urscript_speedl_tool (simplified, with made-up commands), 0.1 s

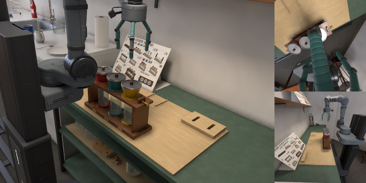R -6 328 1000, -1 100 1, 85 1 -52, 128. Base. Camera 1500, 2 46 89, 100 -5 0

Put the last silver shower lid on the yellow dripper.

halt
